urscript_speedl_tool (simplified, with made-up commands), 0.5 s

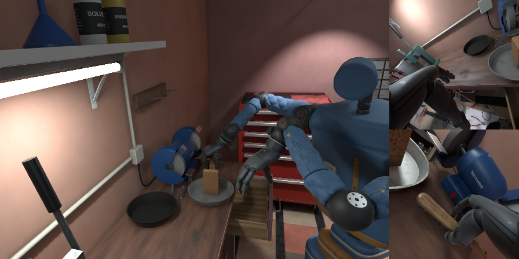R 55 626 1179, 1 98 19, -100 0 2, 38, tips 17 20 124, 26 74 125, 6 74 124, -13 40 67. L 180 474 742, 0 100 0, 95 0 32, 96, tips 17 13 122, 29 -106 123, 6 -107 125, -18 -107 121. Camera 790, -2 34 94, 100 5 0

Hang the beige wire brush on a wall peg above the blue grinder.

right: speedl(in_tool([0.004, -0.001, 0.000, 0.00, 0.00, 0.00]), a=5)
right: rq_move(198)
right: set_thumb([0.000, 0.012, 0.000])
right: set_index([-0.003, -0.018, 0.000])
right: set_middle([0.000, -0.014, 0.000])
right: set_ring([0.000, 0.000, 0.000])
left: speedl(in_tool([0.000, 0.000, 0.000, 0.00, 0.00, 0.00]), a=5)
left: rq_move(0)
left: set_thumb([0.000, 0.000, 0.000])
left: set_index([0.000, 0.000, 0.000])
left: set_middle([0.000, 0.000, 0.000])
left: set_ring([0.000, 0.000, 0.000])
